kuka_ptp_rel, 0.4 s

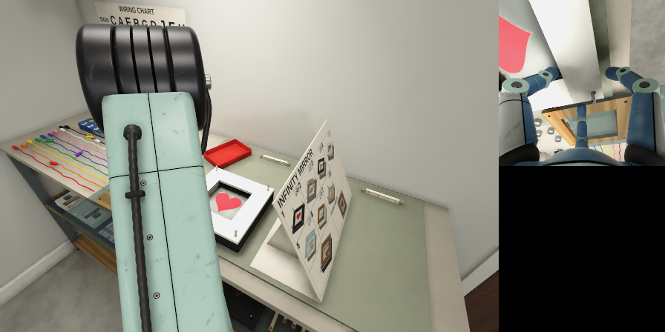R joints -14 30 94 -4 47 -86, 498 124 907, 0 -1 -100, -22 98 -1, 81, tips 0 -48 147, 42 24 147, -42 24 147. Torso joints 255. Base. Camera -11 -26 1445, 79 -7 -61, -7 -100 3

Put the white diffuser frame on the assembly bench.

PTP_REL {A1 0.02, A2 0.06, A3 -0.08, A4 0.01, A5 0.02, A6 -0.02}
GRIP(68.4)
SET_thumb({thumb_x 0.0, thumb_y 7.4, thumb_z 0.0})
SET_index({index_x -5.7, index_y -3.4, index_z 0.0})
SET_middle({middle_x 6.7, middle_y -2.8, middle_z 0.0})
